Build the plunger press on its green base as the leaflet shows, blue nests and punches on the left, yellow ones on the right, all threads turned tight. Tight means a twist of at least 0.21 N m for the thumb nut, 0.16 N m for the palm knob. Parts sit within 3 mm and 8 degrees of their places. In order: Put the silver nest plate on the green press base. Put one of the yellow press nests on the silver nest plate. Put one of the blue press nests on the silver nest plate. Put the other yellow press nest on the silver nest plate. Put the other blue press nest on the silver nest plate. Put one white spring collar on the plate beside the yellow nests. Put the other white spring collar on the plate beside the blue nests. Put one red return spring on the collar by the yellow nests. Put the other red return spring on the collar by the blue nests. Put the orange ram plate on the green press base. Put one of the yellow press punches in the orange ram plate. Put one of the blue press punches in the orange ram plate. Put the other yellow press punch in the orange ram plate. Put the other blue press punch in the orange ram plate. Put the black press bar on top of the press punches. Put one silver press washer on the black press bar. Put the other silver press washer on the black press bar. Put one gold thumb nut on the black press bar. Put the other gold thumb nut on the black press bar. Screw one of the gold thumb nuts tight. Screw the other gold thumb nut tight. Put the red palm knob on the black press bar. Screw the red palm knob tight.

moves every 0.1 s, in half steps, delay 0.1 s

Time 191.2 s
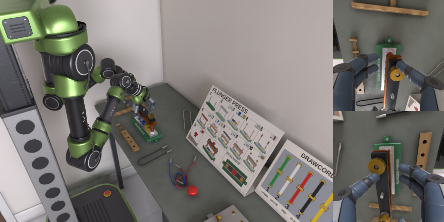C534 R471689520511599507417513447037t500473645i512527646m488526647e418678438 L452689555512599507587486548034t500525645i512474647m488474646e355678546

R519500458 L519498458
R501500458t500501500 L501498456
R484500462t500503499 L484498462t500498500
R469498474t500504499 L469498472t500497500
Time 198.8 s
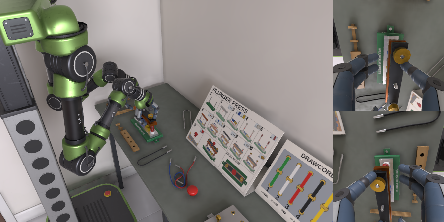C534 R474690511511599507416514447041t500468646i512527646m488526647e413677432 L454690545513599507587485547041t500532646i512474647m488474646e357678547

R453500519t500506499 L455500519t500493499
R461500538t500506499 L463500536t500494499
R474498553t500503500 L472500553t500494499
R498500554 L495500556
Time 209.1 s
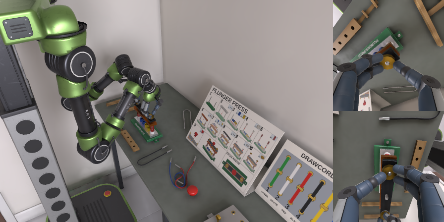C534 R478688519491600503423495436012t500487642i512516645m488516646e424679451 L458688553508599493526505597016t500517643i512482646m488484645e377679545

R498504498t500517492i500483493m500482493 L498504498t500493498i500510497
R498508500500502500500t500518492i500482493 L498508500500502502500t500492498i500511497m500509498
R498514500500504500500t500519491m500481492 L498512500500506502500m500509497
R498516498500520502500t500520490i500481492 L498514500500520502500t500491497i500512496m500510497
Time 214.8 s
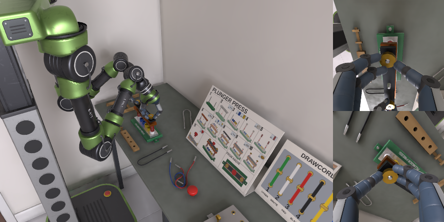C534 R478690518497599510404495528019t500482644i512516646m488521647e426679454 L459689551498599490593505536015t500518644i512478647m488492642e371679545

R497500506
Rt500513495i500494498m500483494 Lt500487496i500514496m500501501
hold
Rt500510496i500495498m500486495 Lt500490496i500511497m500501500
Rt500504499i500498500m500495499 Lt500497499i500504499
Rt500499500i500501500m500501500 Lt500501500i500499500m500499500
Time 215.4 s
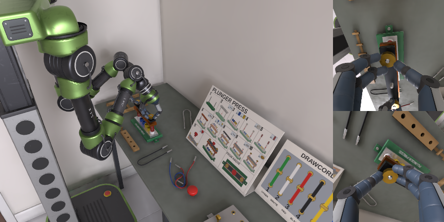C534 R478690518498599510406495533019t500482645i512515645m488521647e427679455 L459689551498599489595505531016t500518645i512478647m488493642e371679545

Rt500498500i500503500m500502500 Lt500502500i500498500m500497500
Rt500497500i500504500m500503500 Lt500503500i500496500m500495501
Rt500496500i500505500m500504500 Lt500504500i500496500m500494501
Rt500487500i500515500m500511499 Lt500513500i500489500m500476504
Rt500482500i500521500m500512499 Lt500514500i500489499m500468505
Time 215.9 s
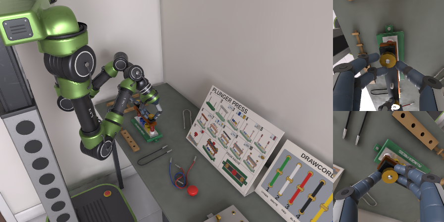C534 R478690518498599510406495534026t500478645i512519646m488524647e427679455 L459689551498599489595505531021t500522645i512475647m488493641e371679545

Rt500487500i500515500 Li500492499m500461505
Rt500494501i500506501 Lm500457505
Li500499500m500477502
Lm500502500
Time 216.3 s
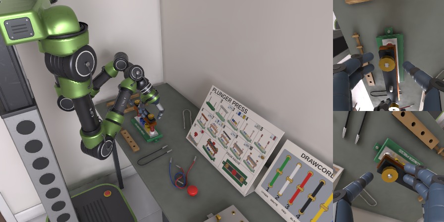C534 R478690519498599510406495534056t500463645i512537646m488535647e427679455 L458690553497599490595506531056t500535645i512465646m488459646e370679545

Rt500501500i500499500 Lm500511500
Lm500511500
hold
hold
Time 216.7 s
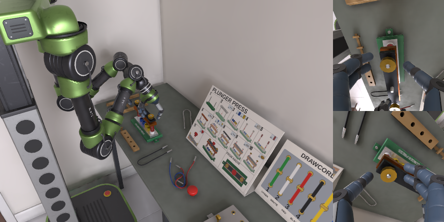C534 R477690519498599510406495534056t500463646i512536647m488536647e427679455 L458689553497599490595506530056t500536645i512464646m488460646e370679545

R498496500 L498496500
R498478500500500496500 L498480498
R499456494503500492500 L496462502500498500500
R507436477504502486500 L482458514502488500500
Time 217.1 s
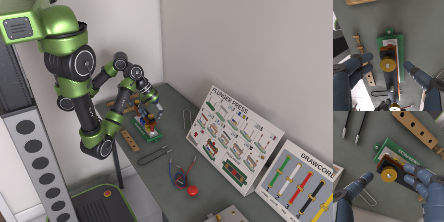C534 R478689518499599510406495534056t500463646i512536647m488536647e427679455 L458689553497599490595506530054t500536645i512464646m488464646e371679545

R518434454504502482500 L464470532504476500500
R533460425502504486500 L446490546506466501500
R544492403499506492500 L439506553508460501500
R550522389496508500500 L437514555508458501500
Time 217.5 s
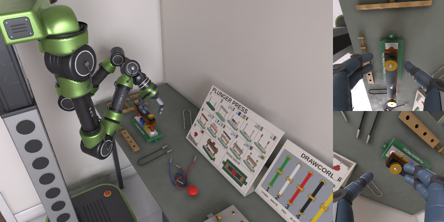C534 R481679512507599512406502535056t500463646i512536647m488536647e426679454 L454683557499600491591505541054t500536645i512464646m488464646e370679545

R554536386496508502500 L437520557508458501500
R554542386494508503500 L437522557508458501500
R554542386494506503500 L439524557508458501500
R554542386494506503500 L439524553508460501500
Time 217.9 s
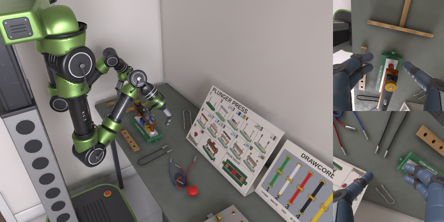C534 R489683496507599511408502538056t500463646i512536647m488536647e420679446 L444686566500600494580504559054t500536645i512464646m488464646e360679543

R554542386496508502500 L444522550508464501500
R554542384496508502500 L453518541506470501500
R556542384494508501500 L466512532506476501500
R556544384494508503500 L480508518
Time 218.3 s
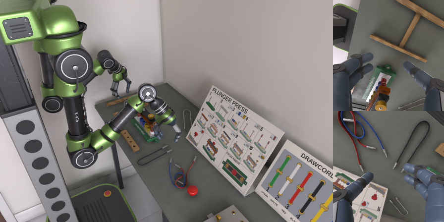C534 R499691475505600508409501542056t500463646i512536647m488536647e414678445 L434690576500600498563501577054t500536645i512464646m488464646e351677540

R556544386494508503500 L489502509
R556544386494506503500
R556542386494506501500
R556542386494506501500
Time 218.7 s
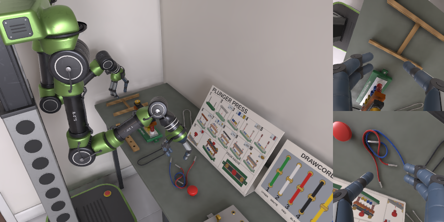C534 R509698455502600505411500546056t500463646i512536647m488536647e415679448 L431691578500600500558500581054t500536645i512464646m488464646e350677539

R554540388494508501500
R548536403494506501500
R538530420496506502500
R529522441496504502500
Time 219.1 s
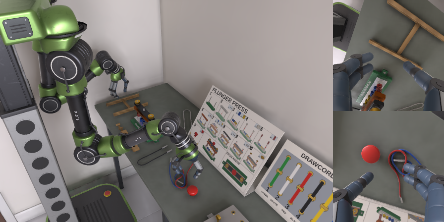C534 R518705437501600502413500549056t500463646i512536647m488536647e421679450 L431691578500600500558500581054t500536645i512464646m488464646e350677539

R521514456 L498500500
R511508473
hold
hold
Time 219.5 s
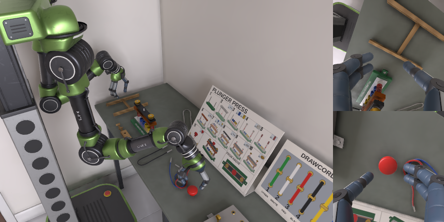C534 R522708428500600500414500551056t500463646i512536647m488536647e426679449 L431691578500600500559500581054t500536645i512464646m488464646e350677539

hold
hold
R496514500t500502500i500498500m500498500
R494528499t500509498i500494499m500494499
R494538497t500503500i500498500m500498500
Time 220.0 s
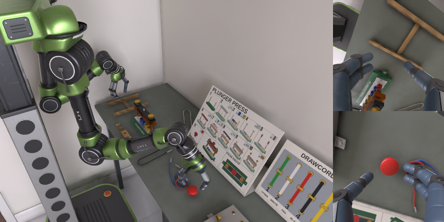C534 R522709428500600500414500551056t500463646i512536647m488536647e426679449 L431691578500600500559500581054t500536645i512464646m488464646e350677539

R496534498t500509498i500492499m500493499
R496530500t500497501i500501501m500501501
R496524500i500502500
R498516500t500495501
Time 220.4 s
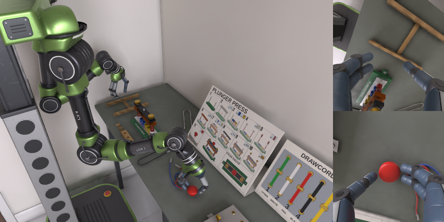C534 R522714428500600500414500551043t500471645i512530646m488531646e424679450 L431691578500600500559500581054t500536645i512464646m488464646e350677539

Rm500501500
hold
hold
hold
Rt500505500i500492500m500495500
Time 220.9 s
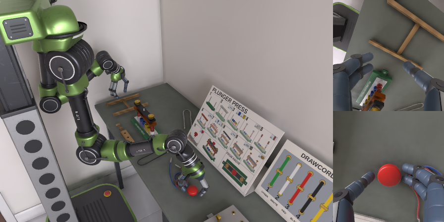C534 R522717428500600500414500551050t500466646i512533646m488533647e423679450 L431691578500600500559500581054t500536645i512464646m488464646e350677539

Ri500490500
Rt500505500i500495500m500495500
Rt500505500i500496500m500494500
Rt500504499m500497499
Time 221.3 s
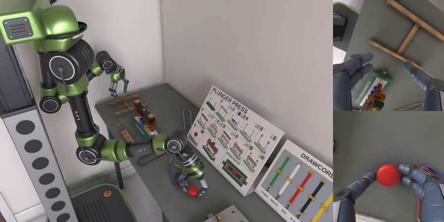C534 R522717428500600500414500551039t500471646i512526646m488528647e423679450 L431691578500600500559500581054t500536645i512464646m488464646e350677539

Rt500514495i500489497m500489497
Rt500524491i500481494m500483494
Rt500524491i500480493m500482494
Rt500521493i500480494
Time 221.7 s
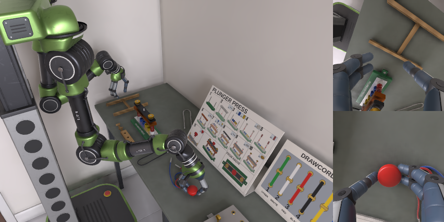C534 R522717428500600500414500551033t500475644i512525646m488525646e423679450 L431691578500600500559500581054t500536645i512464646m488464646e350677539

Rt500519493i500481494m500483495
Rt500518494i500482495
Ri500483495m500485496
R498484500t500517495
R498460502
R487438521500496500500t500516495i500484495m500486496
R471426555500486500500
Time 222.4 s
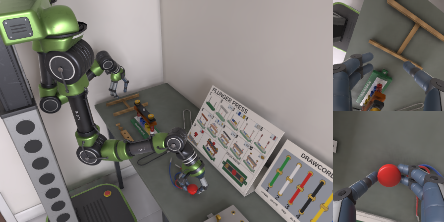C534 R522714428500600500414500551033t500475645i512525646m488525646e424679450 L431691578500600500559500581054t500536645i512464646m488464646e350677539

R453430587500476500500t500516495i500485495m500487496
R445438608500468500500
R439446618500466500500i500485496m500487497
R437452621500466500500t500515496
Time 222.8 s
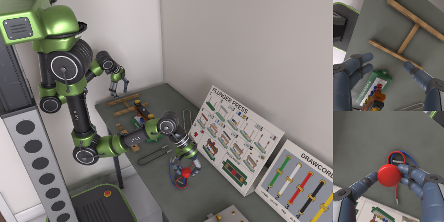C534 R515703442501600499408501539033t500475645i512525646m488525646e419679450 L431691578500600500559500581054t500536645i512464646m488464646e350677539

R437454623502466502500
R437454623502464502500
R437454623502464502500t500515496i500486496m500489497
R437454623502464500500t500514496i500487496
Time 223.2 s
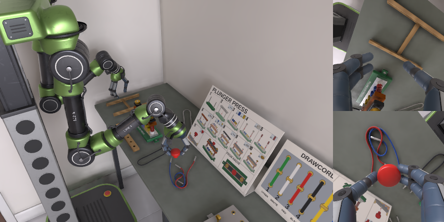C534 R504695462500600499402501520033t500474645i512524646m488525646e413678447 L431691578500600500559500581054t500536645i512464646m488464646e350677539

R435454623502466500500i500488496m500490497
R437454623502466502500t500513496
R437454623502466502500m500491497
R437454623502464502500
